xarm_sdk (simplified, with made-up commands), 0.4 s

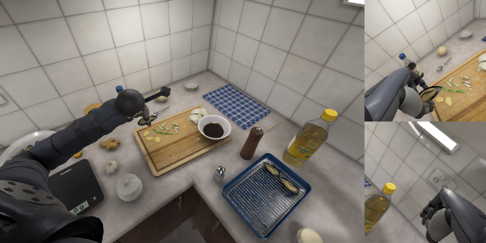R 586 -328 317, 40 -8 -91, 89 -20 40, 0, tips 21 44 80, 17 48 125, 6 44 74, -10 40 66, -22 39 60. L 490 359 178, 16 -7 -98, -65 -76 -5, 18, tips 16 -22 124, 15 -67 126, 6 -45 64, -10 -42 58, -22 -41 52. Base. Head 25 46. Camera 123 34 650, 63 29 -72, 42 -91 0
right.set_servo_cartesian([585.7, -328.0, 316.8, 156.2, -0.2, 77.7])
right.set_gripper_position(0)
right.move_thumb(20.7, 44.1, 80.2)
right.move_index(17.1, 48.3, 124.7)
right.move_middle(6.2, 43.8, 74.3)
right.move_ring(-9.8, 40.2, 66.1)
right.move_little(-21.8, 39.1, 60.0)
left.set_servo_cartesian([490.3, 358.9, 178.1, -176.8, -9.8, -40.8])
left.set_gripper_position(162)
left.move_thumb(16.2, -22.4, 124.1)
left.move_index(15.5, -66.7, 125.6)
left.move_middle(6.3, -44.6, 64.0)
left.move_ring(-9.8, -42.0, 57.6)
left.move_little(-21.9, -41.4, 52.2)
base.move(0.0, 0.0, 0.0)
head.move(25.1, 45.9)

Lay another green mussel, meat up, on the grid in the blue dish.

right.set_servo_cartesian([585.5, -328.1, 316.8, 156.2, -0.3, 77.8])
right.move_thumb(20.6, 44.2, 80.2)
right.move_index(16.9, 47.6, 124.8)
right.move_middle(6.0, 43.6, 74.8)
right.move_ring(-9.5, 40.1, 66.3)
right.move_little(-22.0, 38.7, 60.1)
left.set_servo_cartesian([521.1, 256.6, 182.4, -176.9, -9.8, -57.3])
left.set_gripper_position(25)
left.move_thumb(16.4, -30.0, 123.1)
left.move_index(16.0, -60.4, 123.8)
left.move_middle(6.3, -44.2, 64.2)
left.move_ring(-10.0, -41.7, 57.8)
left.move_little(-21.6, -41.5, 52.2)
base.move(-0.1, 0.0, 0.0)
head.move(25.0, 45.9)
